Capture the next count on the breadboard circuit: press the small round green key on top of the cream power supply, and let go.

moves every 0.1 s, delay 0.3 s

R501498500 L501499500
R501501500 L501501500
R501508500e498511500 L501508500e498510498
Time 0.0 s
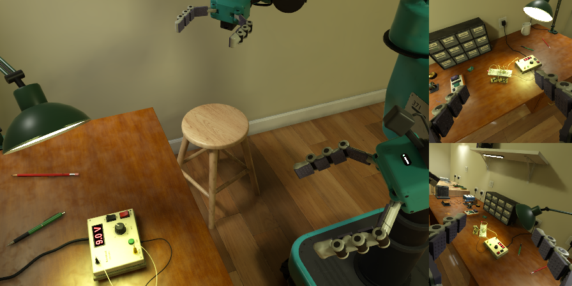C541 R496593437457507410410496543116e570509485 L533601330413550498495496600116e632493365

R501517500e498520500 L501517500e498519499
R501524500e499527500 L501524500e499526499
R501523500e501526499 L501523500e501527500
R501517500e501520499 L501517500e501521501
hold
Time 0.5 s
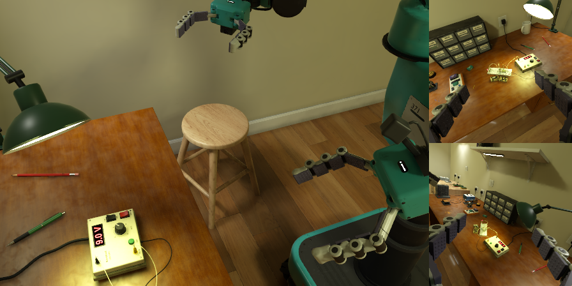C541 R496600437457507410410496543116e569514485 L533608330413550498495496600116e631498364

L502502500
R502499500
hold
hold
hold
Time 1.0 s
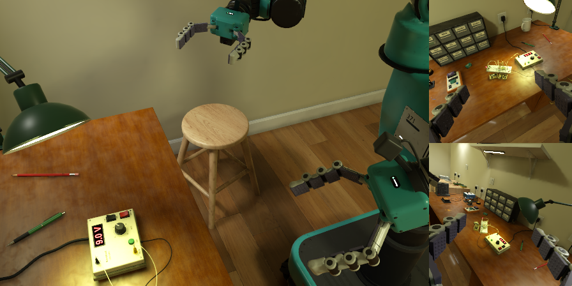C541 R496603437457507410410496543116e570519485 L533611330413550498495496600116e632503365

R498506490502502498460
R495515479505503496460
R490526464508505493460
R487533455511507491500
R485539450513509489460
R484541449514509489460
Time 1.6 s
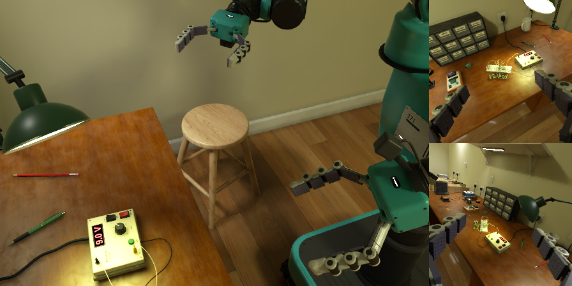C541 R495606433455511411411497545112e568520482 L533611330413550498495496600116e632503365

R483542449513509489460
R482542449513509489460
R481543450513510489460
R480543451514509489474
R480544453514509489500
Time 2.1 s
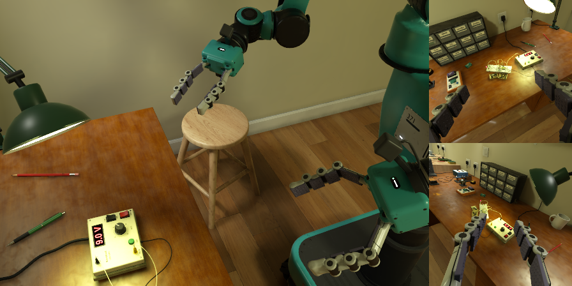C541 R488624412448533421417501555029e565523465 L533611330413550498495496600116e632503365

R478544455513509489500
R476546456513510489500
R475546459513510489500
R476544464513509489500
R477539470511508490500
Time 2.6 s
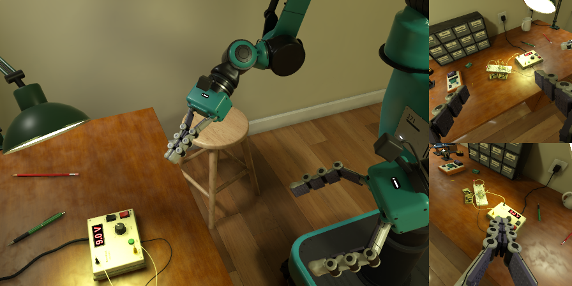C541 R479643392446556437425502566000e563531447 L533611330413550498495496600116e632503365

R481531478509506493500
R486522485506504495500
R492512493504503497500
R497505497
hold
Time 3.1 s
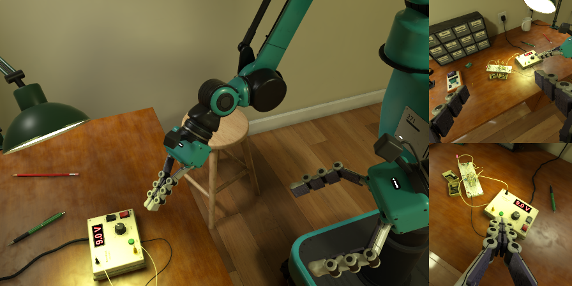C541 R470661377449572453433500574000e560543436 L533612330413550498495496600116e632503365

hold
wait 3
R501497502
hold
R501497502
hold
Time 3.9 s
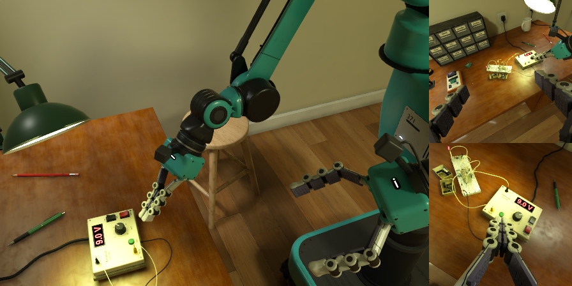C541 R468663376449574456434500575000e560545435 L533612330413550498495496600116e632503365

hold
R492501494
R484504488
R478509484
R479511485
R484514489
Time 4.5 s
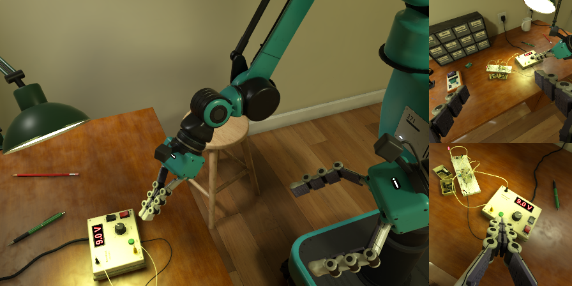C541 R467663375449574456434500575000e559546435 L533611330413550498495496600116e632503365

R490515493
R495515496
R498514498
R500512500
R501510501
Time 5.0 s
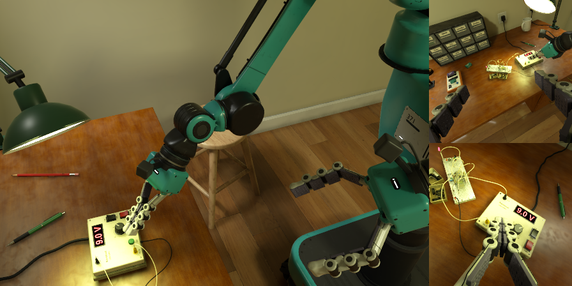C541 R460669370450574456434500575000e556556432 L533612330413550498495496600116e632503365

R501506501
hold
hold
hold
R500493501
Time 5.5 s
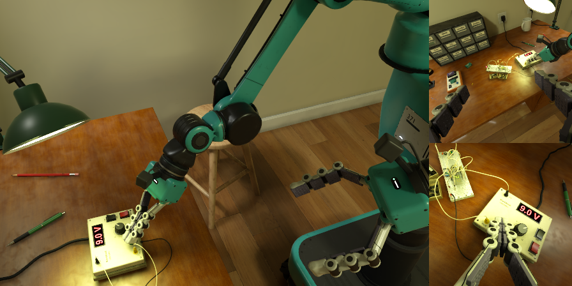C541 R459674369449574456434500575000e556559432 L533611330413550498495496600116e632503365

R501483501
R503470503
R508460506
R514454512
R520452518
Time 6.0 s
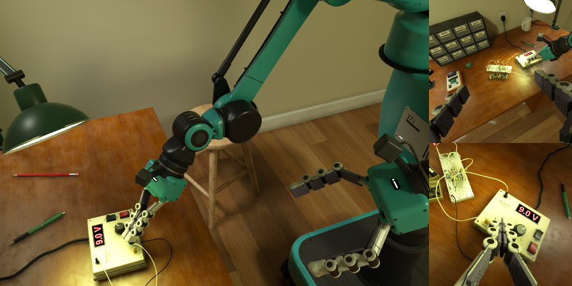C541 R459670369449574456434500575000e556555432 L533612330413550498495496600116e632503365

R526453523
R529456525499500500540
R529462525499500500540
R526469523499500500540
R521478517500499500540
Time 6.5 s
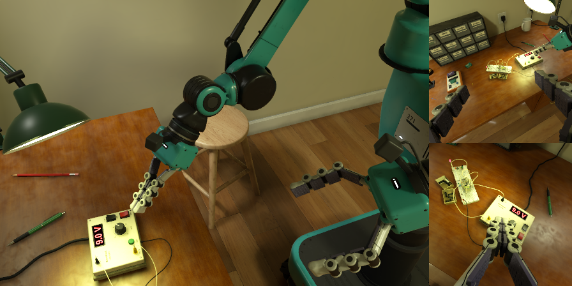C541 R468651377449574456434500575000e564535438 L533612330413550498495496600116e632503365

R514485512500499500540
R508491507500500500540
R504496504500500500540
R502498502500500500540
R501498501500500500532
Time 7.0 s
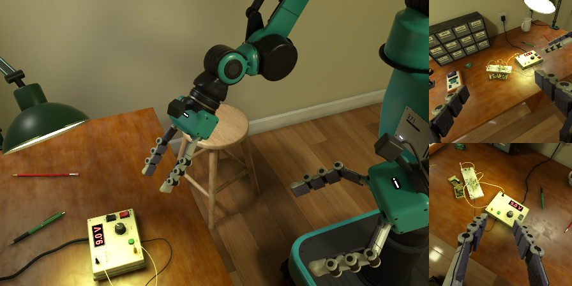C541 R475642384450574455434500575061e570525443 L533612330413550498495496600116e632503365

hold
hold
hold
hold
hold
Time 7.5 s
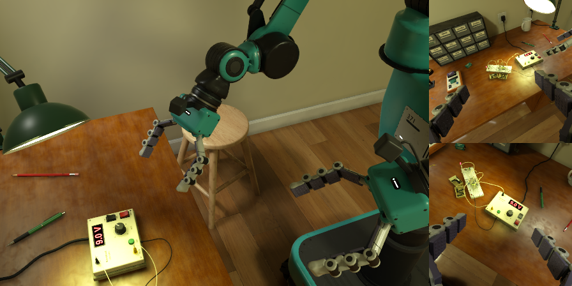C541 R476642384450574455434500575116e570525443 L533612330413550498495496600116e632503365

hold
hold
hold
hold
hold
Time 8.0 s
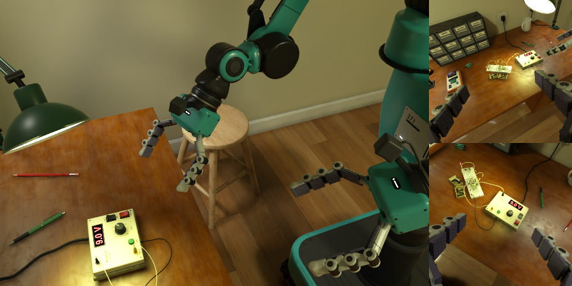C541 R476642384450574455434500575116e570525443 L533612330413550498495496600116e632503365

hold
hold
hold
hold
hold
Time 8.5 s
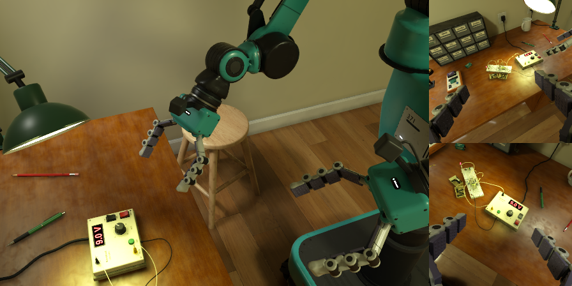C541 R476642384450574455434500575116e570525443 L533612330413550498495496600116e632503365

done
